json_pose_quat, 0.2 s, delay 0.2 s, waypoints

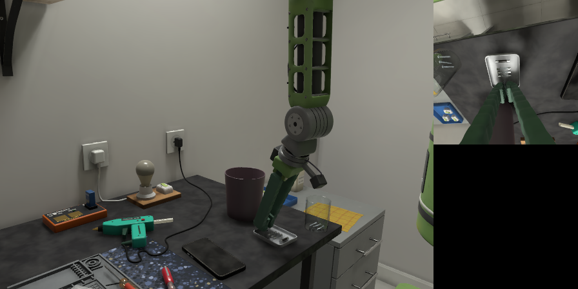R 524 182 37, 42 -14 -90, 6 99 -13, 2. Camera 16 879 441, 69 -69 -23, -71 -71 2
{"arm": {"position": [0.524, 0.182, 0.037], "rotation": [0.215, 0.016, 0.974, -0.068], "gripper": 0.002}}

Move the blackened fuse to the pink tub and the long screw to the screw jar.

{"arm": {"position": [0.512, 0.161, 0.108], "rotation": [0.214, 0.019, 0.974, -0.065], "gripper": 0.000}}
